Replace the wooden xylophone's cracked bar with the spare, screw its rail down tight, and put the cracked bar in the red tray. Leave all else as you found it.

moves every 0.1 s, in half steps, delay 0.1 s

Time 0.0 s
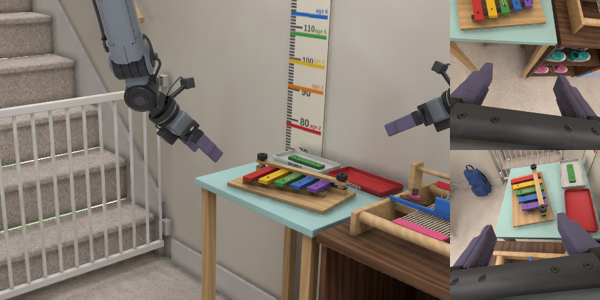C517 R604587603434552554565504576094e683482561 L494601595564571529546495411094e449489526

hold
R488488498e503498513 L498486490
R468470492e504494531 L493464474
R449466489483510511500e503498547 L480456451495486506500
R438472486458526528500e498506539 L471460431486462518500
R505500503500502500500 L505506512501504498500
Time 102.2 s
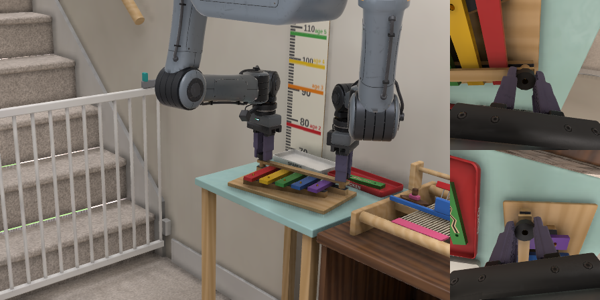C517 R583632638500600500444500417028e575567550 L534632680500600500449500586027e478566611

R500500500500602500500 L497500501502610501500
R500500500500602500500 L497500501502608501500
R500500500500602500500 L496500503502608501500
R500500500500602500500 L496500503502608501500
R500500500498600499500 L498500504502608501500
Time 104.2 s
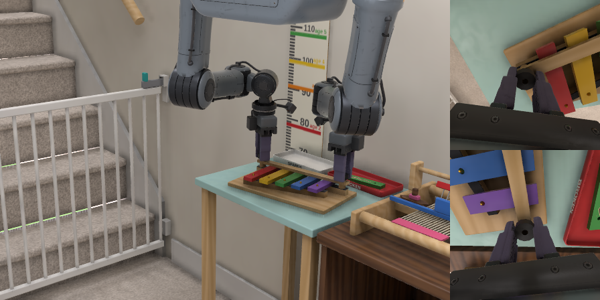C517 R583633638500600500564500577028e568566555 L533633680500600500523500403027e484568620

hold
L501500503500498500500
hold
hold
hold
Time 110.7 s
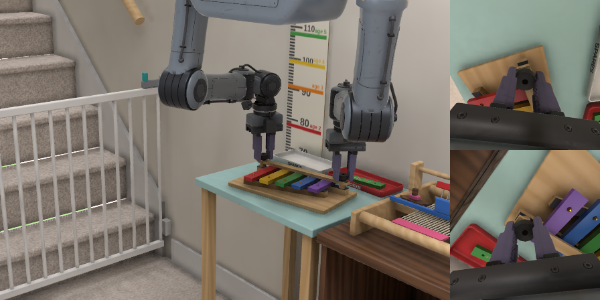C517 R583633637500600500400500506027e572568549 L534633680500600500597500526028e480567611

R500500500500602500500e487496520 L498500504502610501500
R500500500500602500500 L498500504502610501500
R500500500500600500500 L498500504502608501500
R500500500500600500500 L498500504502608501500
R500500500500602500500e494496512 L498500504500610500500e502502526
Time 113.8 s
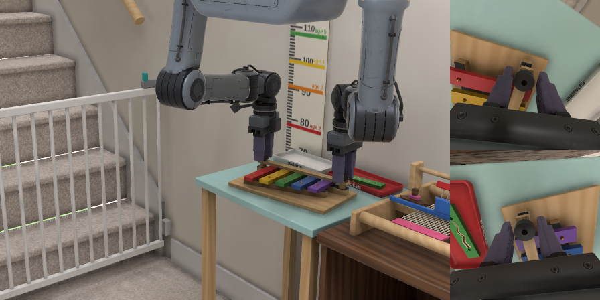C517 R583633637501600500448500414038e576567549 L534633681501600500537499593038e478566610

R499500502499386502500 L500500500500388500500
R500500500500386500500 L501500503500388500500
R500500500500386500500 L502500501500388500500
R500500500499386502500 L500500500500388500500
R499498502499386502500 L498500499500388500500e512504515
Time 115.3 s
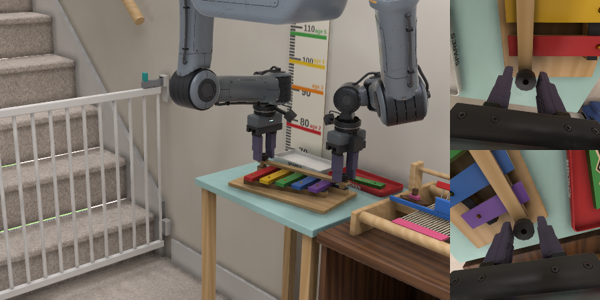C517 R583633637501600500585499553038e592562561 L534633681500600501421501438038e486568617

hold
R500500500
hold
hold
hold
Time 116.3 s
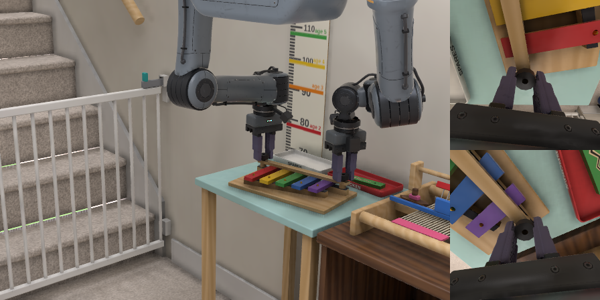C517 R583633637501600500597499525028e588563559 L534633681500600501408501460029e484568616

R500500500500608500500 L498500499499590502500
R500500500501608498500 L498500499500590500500
R500500500501608498500 L498500499502590501500
R500500500501608498500 L498500499502590501500
R500500500500608500500 L497500501501590503500
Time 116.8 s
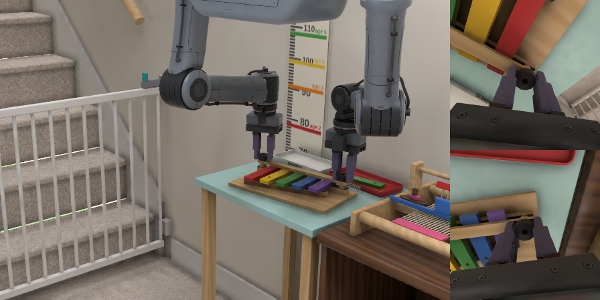C517 R583633638501600500571499430028e579566553 L534633681501600500410500543029e480567612

R501500498500606500500 L497500501501590503500
R501500498501606498500 L497500501502590501500
R501500498501608498500 L497500501502590501500
R501500498501608498500 L496500503502590501500
R501500498501608498500 L496500503502590501500
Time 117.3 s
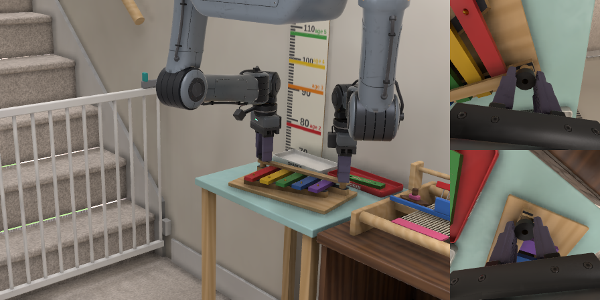C517 R583633638500600499467500406028e574567549 L534633680501600500482500598029e479566610

R501500498501606498500 L496500503502590501500
R501500498501606498500 L495500504502590501500
R500500500501608498500 L495500504502590501500
R500500500501608498500 L495500504502590501500
R500500500501608498500 L495500504502590501500
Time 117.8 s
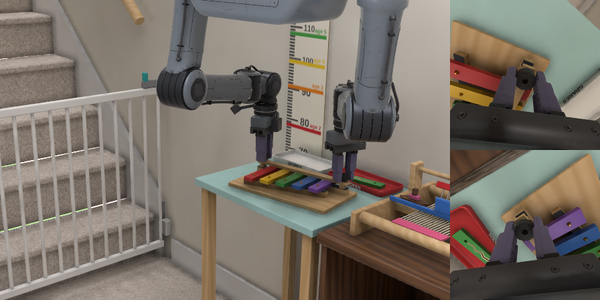C517 R583633637500600500402500480028e572567549 L534633680500600499563500578029e479566610

R500500500501606498500 L495500504503588499500
R502500501500590500500 L497500505503580499500
R502500501500568500500e491498518 L498500504502566501500
R502500501501560498500 L497500501502558501500
R502500501501558498500 L498500499500554500500
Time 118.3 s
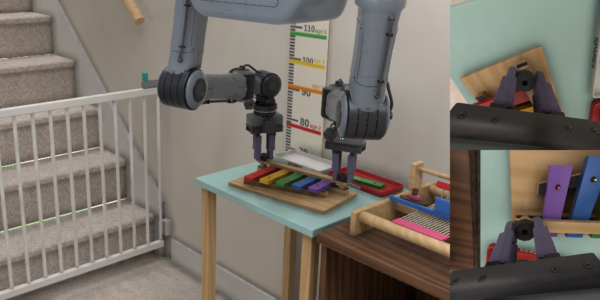C517 R583633637500600500415500553028e570567551 L534633681500600501598500522028e479567612

R500500500500538500500 L496500498499538502500
R499500502500516500500
hold
hold
hold
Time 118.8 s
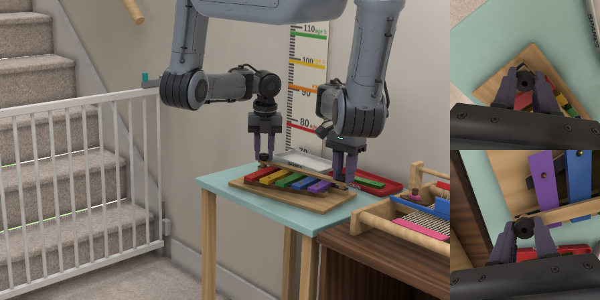C517 R583633637500600500433500574029e569567553 L534633681500600501600500496027e480567613

hold
R498500499500524500500 L498500499500526500500
R500500500500546500500 L498500499500548500500
R499500502500554500500 L498500499499558502500
R499500502500556500500e498498504 L498500499499560502500
R496500503500556500500 L498500499500560500500
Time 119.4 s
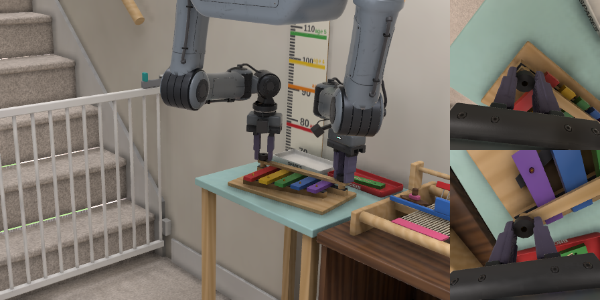C517 R583633637500600500456500590028e568566555 L534633681500600501596500470027e481567614

R496500503501556498500e498498504 L498500499500560500500e500500504
R497500505501558498500e499500502 L497500501500558500500
R497500505502556501500 L498500499499554502500
R496500507502536501500e496500503 L500500500499534502500
L504500502500512500500
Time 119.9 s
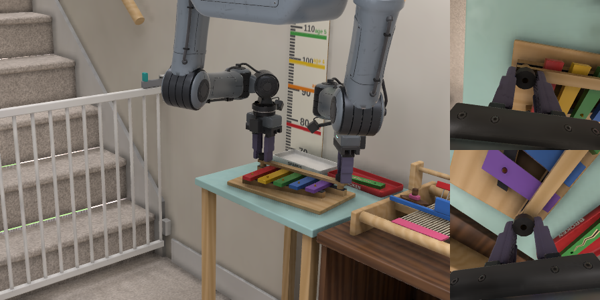C517 R583633636500600499507501600029e568566555 L533633681500600501566501425029e481568617

hold
hold
R498500508503504499510 L504500500500500500510
R498500508503504499509 L504500500500500500509
hold
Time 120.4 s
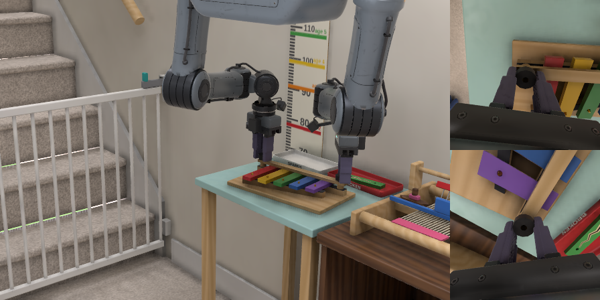C517 R583633636501600499509501600029e568566554 L533633681500600501564501423029e481568617

hold
hold
R500500500
R499500502500480500500 L499500502500482500500
R497500501502442501500 L501500503498452499500
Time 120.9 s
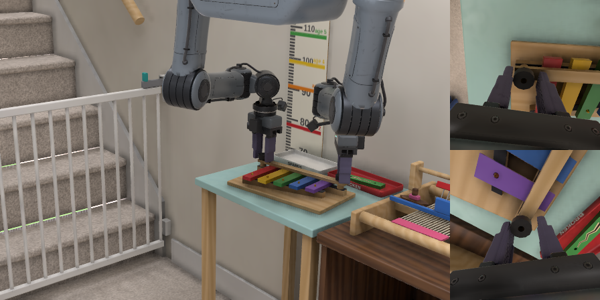C517 R583633637501600500508500600038e568566555 L534633681500600501565501424038e481568617

R497500501502416501500 L502500501499430497500
R498500499500408500500 L503498499501424498500
R497500501500408500500 L500500500500424500500
R497500501500408500500 L501500503500424500500
R496500498500408500500 L502500501500424500500
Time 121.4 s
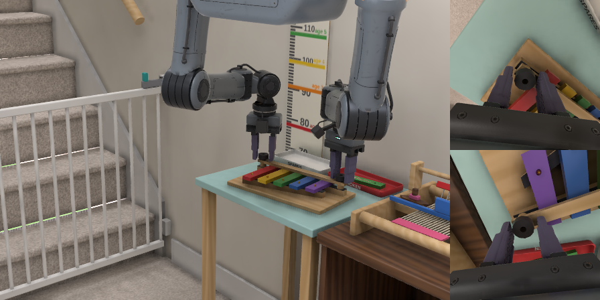C517 R582633638500600501434500575038e570567550 L534633681501600500598499481038e481567613

R496500498500408500500 L502500501500424500500
R496500500500410500500 L500500500500424500500
R497498501500410500500 L502500501500424500500
R499500502500430500500 L501500503500442500500
R500500500500468500500 L502500501500474500500
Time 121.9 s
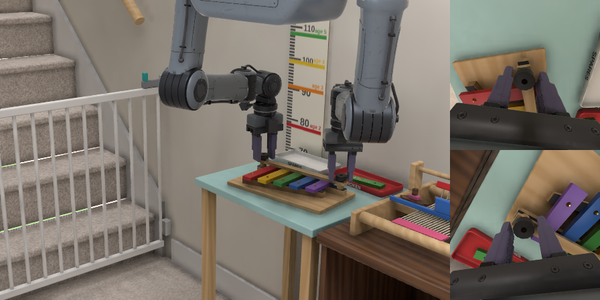C517 R581633637500600500400500498038e573568548 L535633681501600500586499550038e480567611

L500500500500494500500
R500500500500500500500
hold
R501500498 L499498502
R501502494 L497498501
R501502494
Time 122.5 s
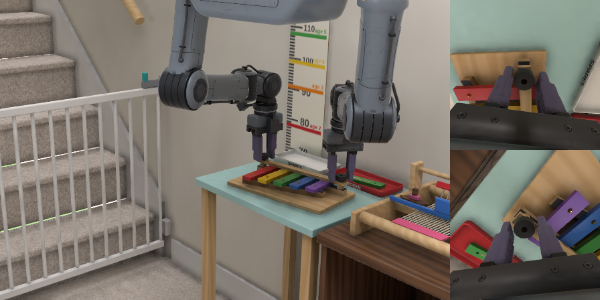C517 R581633638500600501401501490038e573568547 L535633681501600500583499556038e480567611

L498500499
hold
hold
hold
R500500500500500500462 L501500498500500500463
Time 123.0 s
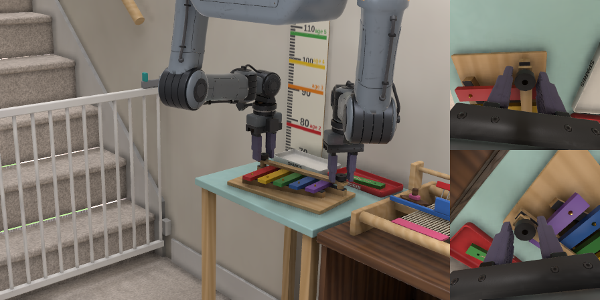C517 R581633637500600501400501490038e573568547 L534633681501600500583499556038e480567611

hold
hold
hold
hold
hold
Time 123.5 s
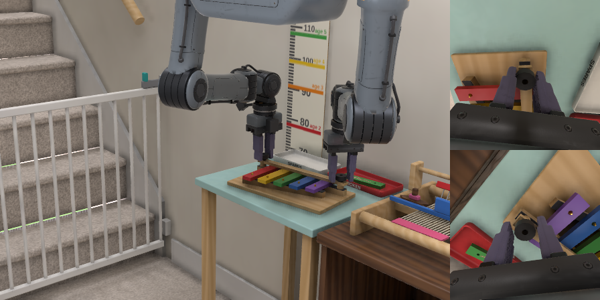C517 R581633637500600501400501490038e573568547 L534633681501600500583499556028e480566611

hold
hold
hold
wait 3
R500500500500524500500 L499500502500522500500
R500500500500546500500 L499500502500546500500
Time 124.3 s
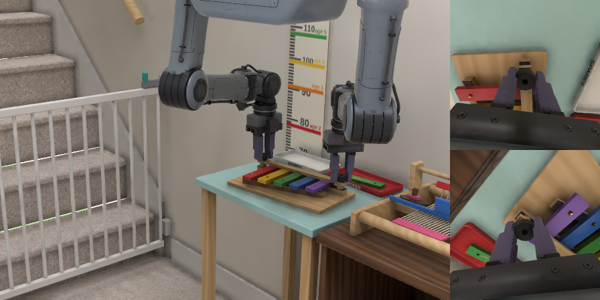C517 R581633637500600501400501491028e573568547 L534633681501600500584499554028e480567611

R500500500502558501500 L500500500500554500500
R500500500502560501500 L499500497500558500500
R500500500500558500500 L497500496500560500500
R500500500500556500500 L495500497500560500500
R500500500500554500500 L494500499499558502500
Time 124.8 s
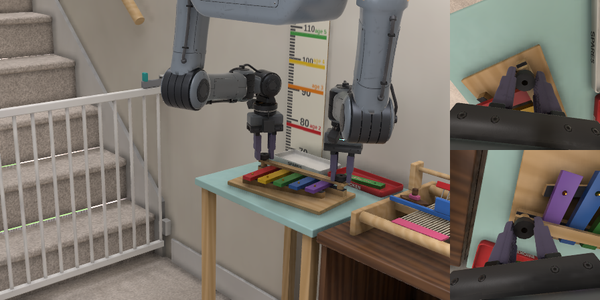C517 R582633637500600501407500537029e572568547 L535633681501600500599499513030e481567612

R498500499500550500500 L496500498499552502500
R498500499500532500500 L498500499500534500500
R500500500500516500500
R499500502
hold
